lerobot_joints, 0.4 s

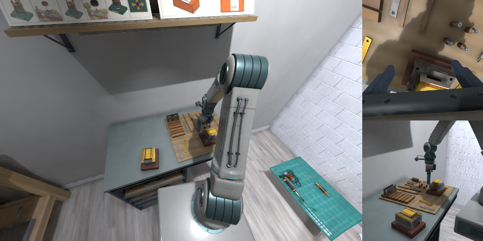R joints 20 31 7 114 -6 36 -41, 507 -110 109, 0 0 -100, 53 -85 0, 104. Torso joints 587. Base. Camera 2 137 748, 67 -11 -73, -17 -99 0
{"j1.pos": 19.8, "j2.pos": 30.9, "j3.pos": 7.2, "j4.pos": 113.8, "j5.pos": -6.1, "j6.pos": 35.8, "j7.pos": -40.6, "grip.pos": 94, "t1.pos": 587.5, "forward.pos": 0.0, "left.pos": 0.0, "turn_left.pos": 0.0}

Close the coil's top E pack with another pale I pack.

{"j1.pos": 18.7, "j2.pos": 35.1, "j3.pos": 11.4, "j4.pos": 109.7, "j5.pos": -10.9, "j6.pos": 36.5, "j7.pos": -50.6, "grip.pos": 94, "t1.pos": 587.5, "forward.pos": 0.0, "left.pos": 0.0, "turn_left.pos": 0.0}
